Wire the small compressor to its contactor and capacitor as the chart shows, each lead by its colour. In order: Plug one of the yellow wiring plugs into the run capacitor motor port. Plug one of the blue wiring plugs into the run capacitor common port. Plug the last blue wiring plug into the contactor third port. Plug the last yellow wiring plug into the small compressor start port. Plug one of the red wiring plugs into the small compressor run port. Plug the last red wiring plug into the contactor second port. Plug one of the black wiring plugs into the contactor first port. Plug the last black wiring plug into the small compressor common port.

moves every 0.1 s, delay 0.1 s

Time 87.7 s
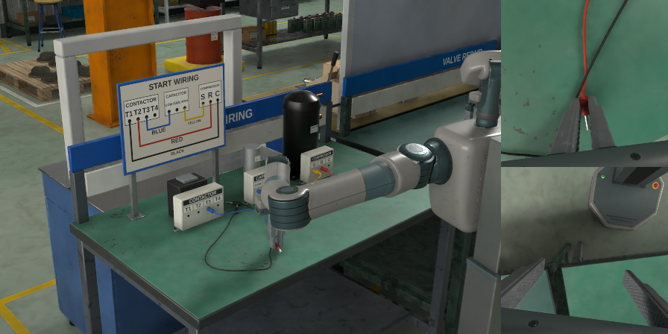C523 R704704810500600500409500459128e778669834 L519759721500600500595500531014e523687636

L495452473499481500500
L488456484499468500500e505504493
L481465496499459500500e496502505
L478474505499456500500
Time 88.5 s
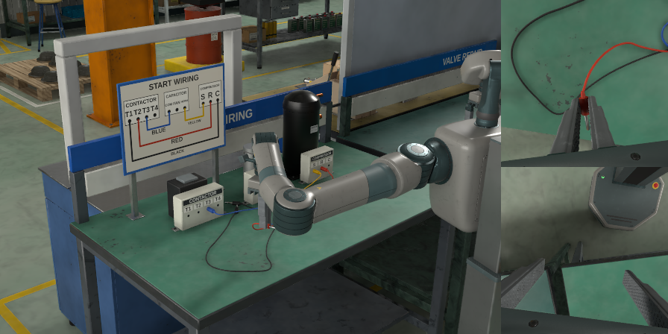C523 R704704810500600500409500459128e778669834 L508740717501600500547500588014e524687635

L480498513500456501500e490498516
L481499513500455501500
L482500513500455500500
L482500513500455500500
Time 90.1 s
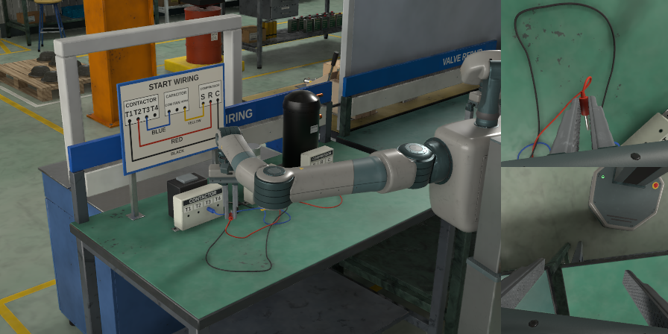C523 R704704809500600500409500460128e778669834 L481742737501600500400501493014e512680657

L474509523500455501500
Re499501500 L470513527500458501500e489494536
L468517531500469501500
L467519533501481501500
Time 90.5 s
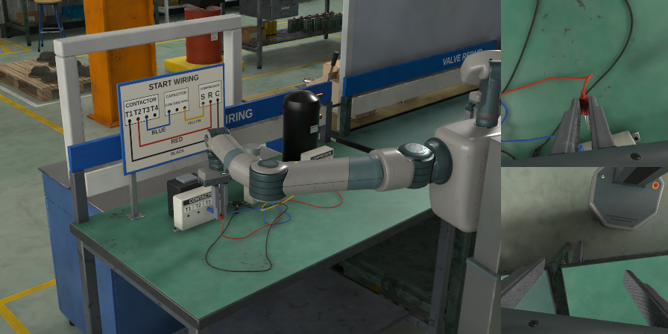C523 R704704809500600500409500460128e778669834 L472746745501600500416500445014e509680667

L473518528
L480516521
L490509512
L496503505
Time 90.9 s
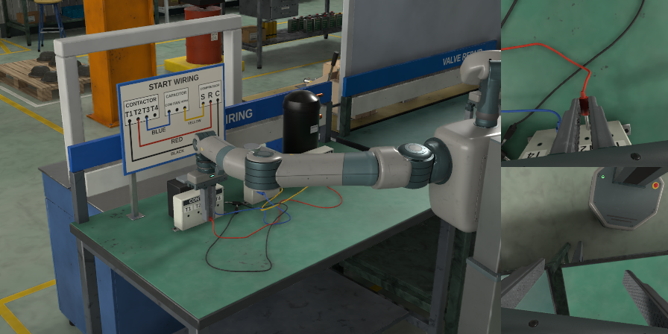C523 R704704810500600500409500459128e778668834 L463753755500600501423501436014e507679682

L500500501500500501500
hold
hold
hold
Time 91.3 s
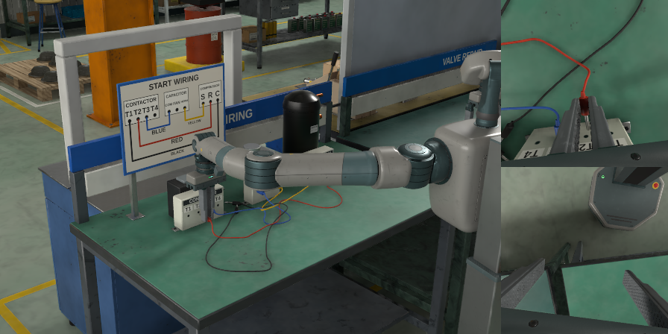C523 R704704809500600500409500459128e778668834 L462754756499600501423500436014e507679682

L501498504
L501497507
L500497509
L498498508
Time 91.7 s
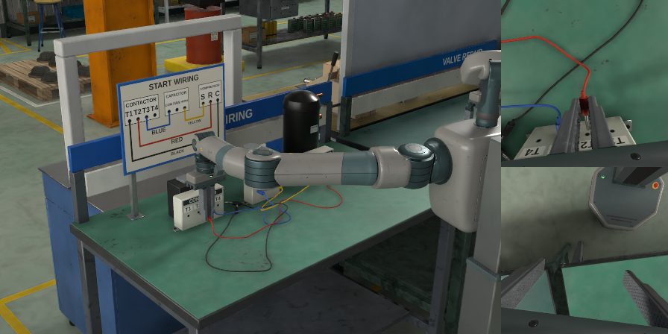C523 R704704809500600500409500460128e778669834 L462753757500600500423500436014e506679683

L497498507
L496498506
hold
hold
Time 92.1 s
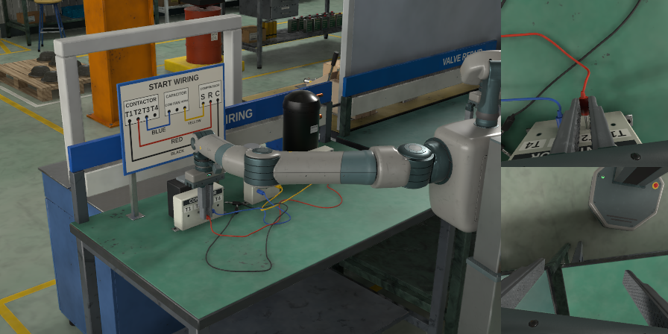C523 R704704809500600500409500460128e778668834 L461753760500600500423500436014e506679687

hold
L501499500
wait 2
L498498503
L495498507
L492498510
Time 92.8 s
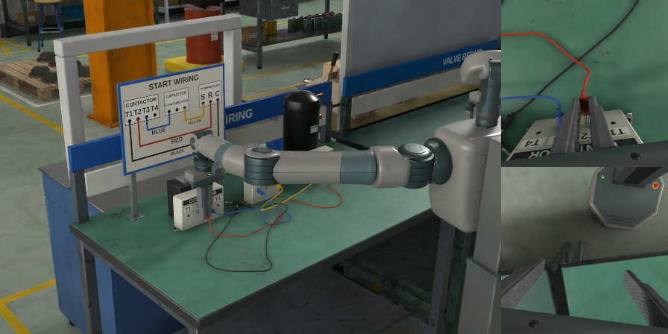C523 R704704809500600500409500459128e778668834 L460753760499600501423500436014e506679688

L491499511501500501500
L491499512502500502500
L491499511503500503500
L491499511
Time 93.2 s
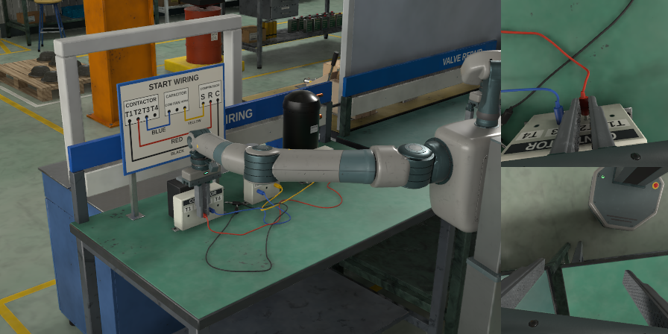C523 R704704809500600500409500459128e778669834 L458753763500600500423500436014e506679693

L492499510503500503500
hold
hold
hold
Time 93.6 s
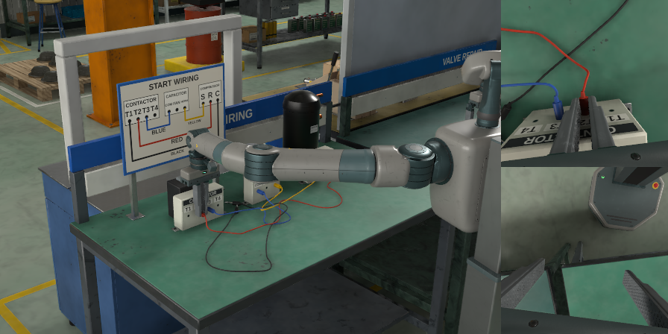C523 R704704809500600500409500459128e778669834 L457753764499600501423500436014e506679695

L499498502501500501500
L502498498500500500500
hold
L503498498
hold
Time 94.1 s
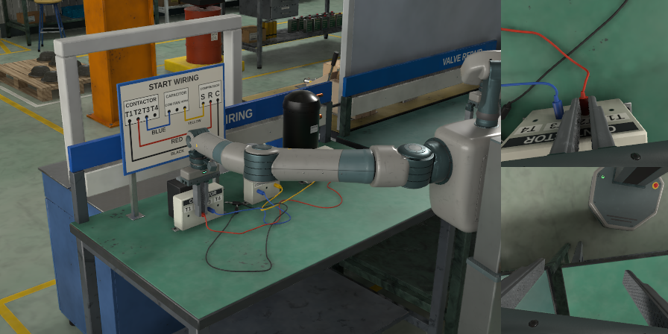C523 R704704810500600500409500460128e778669834 L457753764499600500423500436014e506679694

hold
hold
L502498499500500500513
hold
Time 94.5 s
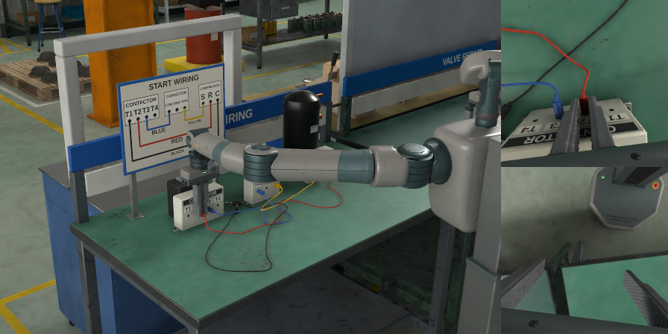C523 R703704810500600500409500460128e778668834 L457753764499600500423500436014e506679694

hold
hold
L503493498
L505482496e500493497
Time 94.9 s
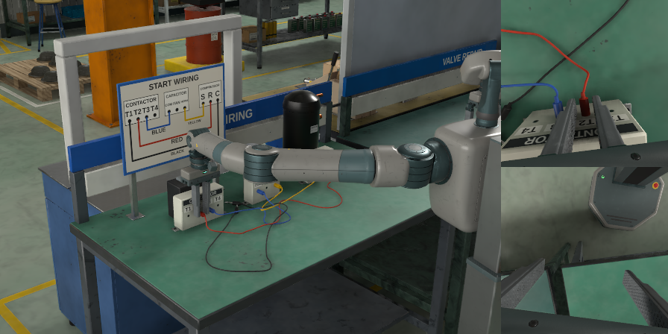C523 R704704809500600500409500460128e778668834 L457753764499600500423500436027e506679694

L510466493e500487492
L516450491500501500500
L527448498500508500515
L541459512500520500500
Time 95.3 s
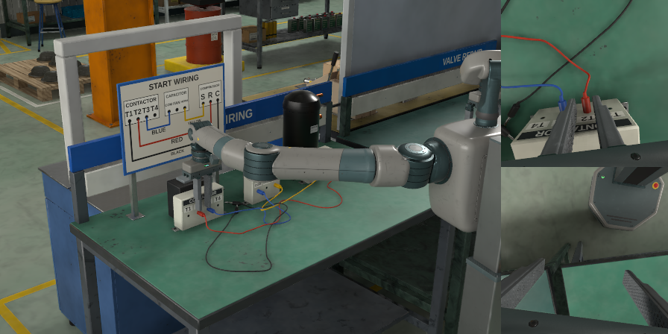C523 R704704809500600500409500459128e778668834 L459744762499600500423500436027e506675690

L549480526499532500500
L550500534499540499500
L547514539499544499500e499498525
L545523542500546499500
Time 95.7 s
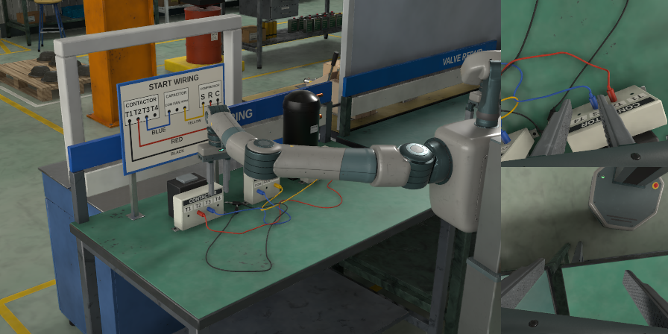C523 R704704809500600500409500460128e778669834 L474735769499600500407499462042e506673690

L537527544500540499500
L525529544500529499500
L511527539500517500500
L500522530
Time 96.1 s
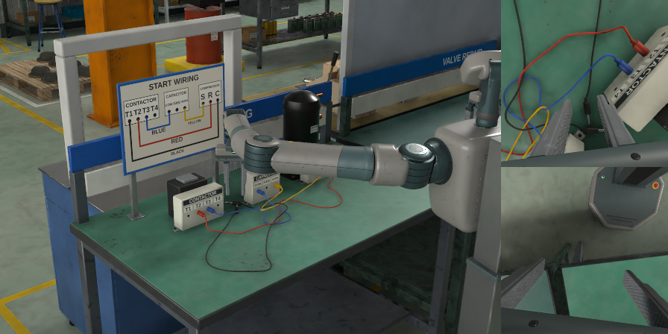C523 R704704809500600500409500459128e778669834 L487744783500600500400500509042e506674700

L496514519501503500500
L496506509
hold
hold
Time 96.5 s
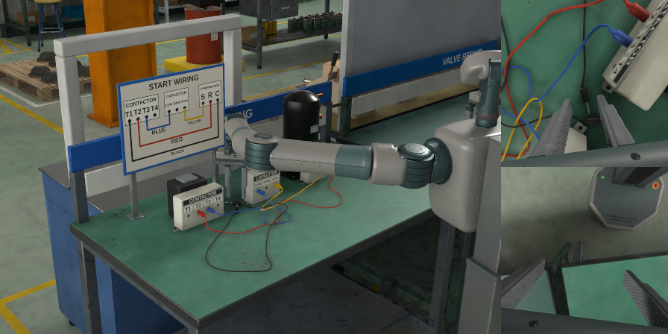C523 R704704810500600500409500459128e778668834 L486750792500600500401500517042e507676709

hold
hold
L501509498500497500486
L501519497500494500500
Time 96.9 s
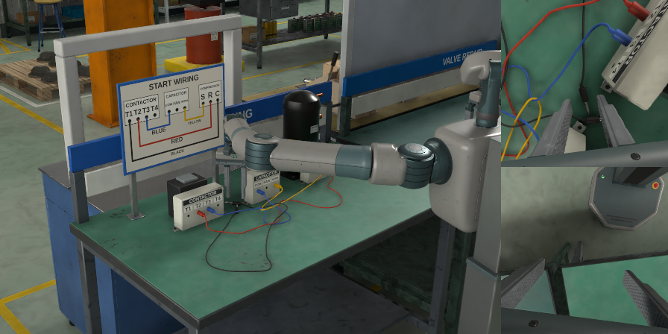C523 R704704809500600500409500460128e778668834 L486750792500600500401500516042e507676709

L501528497500493500500
L501531498500494500500
L501528498500496501500
L501522499e500507504
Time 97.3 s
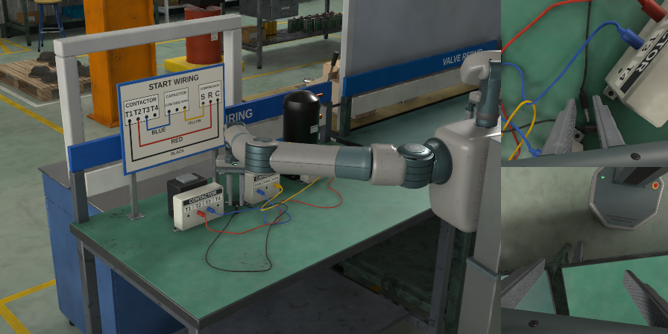C523 R704704809500600500409500460128e778668834 L486758791500600500400500510028e507679709

L501512499e499503504
Le500501504
hold
hold
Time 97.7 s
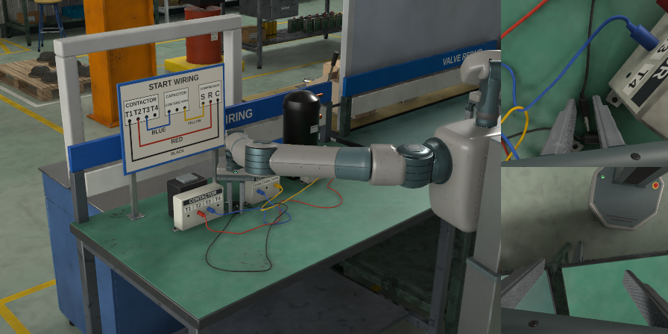C523 R704704809500600500409500459128e778668834 L486764791500600500400500508028e507681710

L501499499500500500472
hold
hold
hold
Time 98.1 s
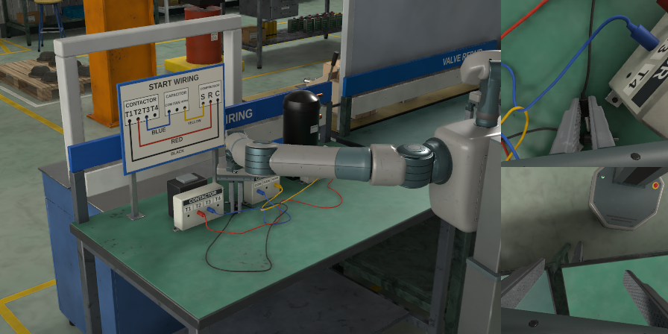C523 R704704810500600500409500460128e778668834 L486764791500600500400500508014e507681710

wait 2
L502488498
L504477495
L508460489500499500500
L511451481500496500500
L515451468500491499500e499483465
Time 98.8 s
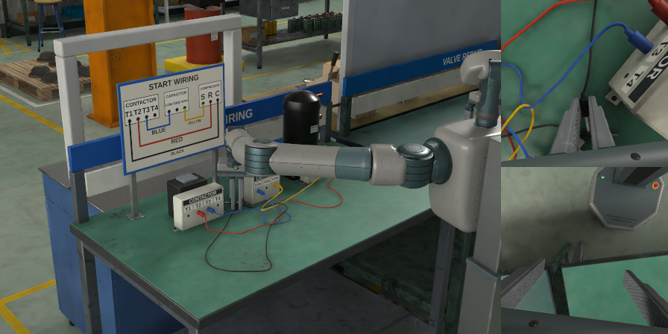C523 R704704810500600500409500460128e778668834 L487758790499600500400499508014e507679707

L516460454500484499500e499489455
L510474443500477499500e501494445
L499485438500472499500e503502443
L483494438500469499500
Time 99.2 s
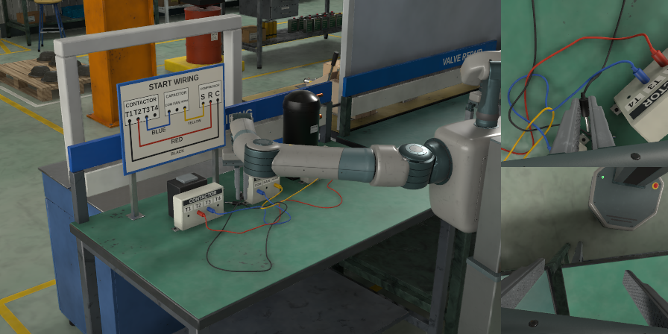C523 R704704810500600500409500459128e778669834 L491744777499600501400499492014e506675692

L469498442499468499500
L458500447499469500500
L452502452499471500500
L448507459499477501500
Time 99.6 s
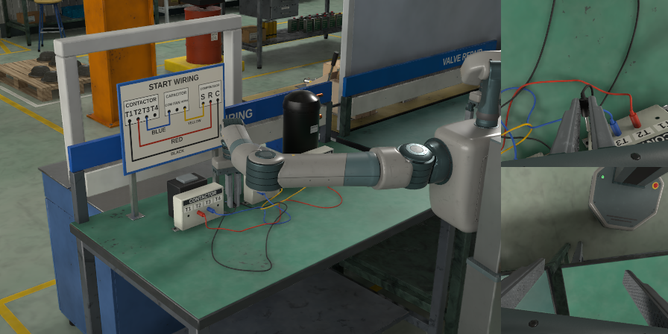C523 R704704809500600500409500460128e778669834 L482743757500600501410501457014e508677675

L446512468500483501500
L449518483500490501500
L456523497
L468522508
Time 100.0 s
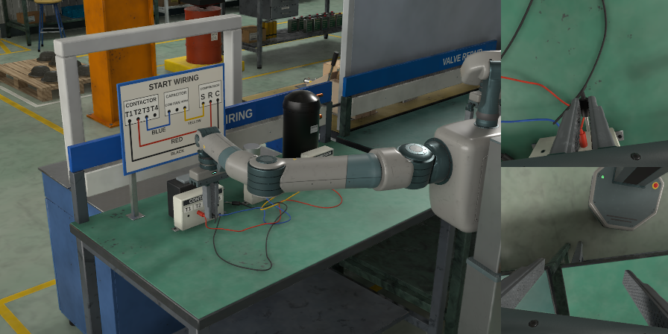C523 R704704809500600500409500460128e778669834 L462748745501600501423501436014e508679675

L479517512e496499527
L490509509
L496503505
hold
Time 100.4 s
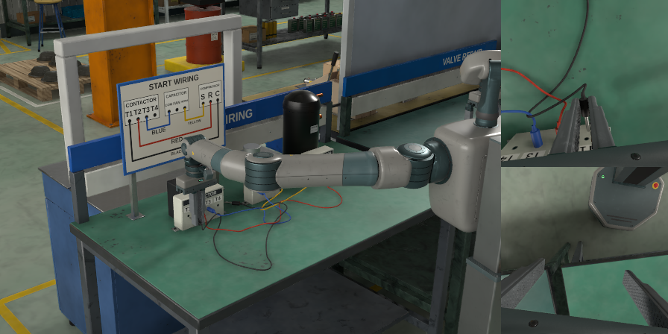C523 R703704810500600500409500459128e778668834 L455754748500600500423500436014e507679681

L501499500
hold
hold
L501498504
L501498508
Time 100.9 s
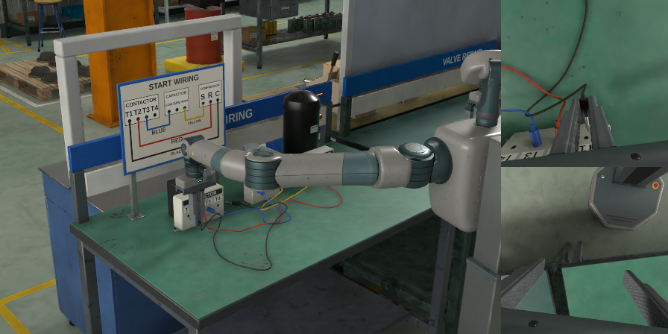C523 R704704809500600500409500459128e778668834 L454754749500600500423500436014e507679681

L500498509
L498498508
L496498506
L496498506
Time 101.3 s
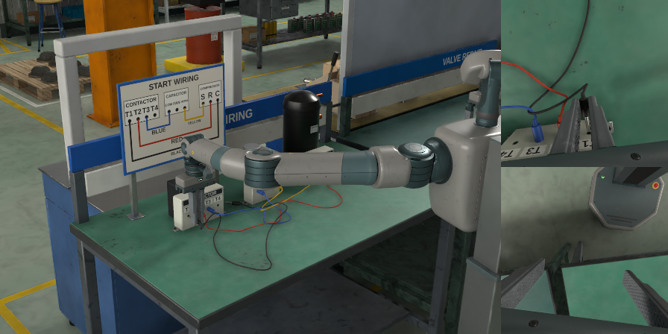C523 R704704810500600500409500460128e778668834 L454754751500600500423500436014e506679684

hold
L499499502
hold
hold
